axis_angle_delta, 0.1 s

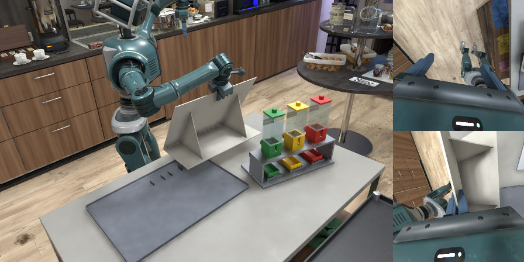R 406 -322 294, -3 54 -84, 47 -73 -49, 3. L 301 291 430, 0 0 -100, 0 -100 0, 110. Base. Camera 269 -1509 831, 3 86 -50, 100 -7 -6

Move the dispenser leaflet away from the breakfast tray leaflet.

right position: 5.0 3.9 -0.6; rotation: 0.00 0.00 1.00 1.0; gripper: 0.0
left position: 0.0 0.0 0.0
base: 0.0 0.0 0.0
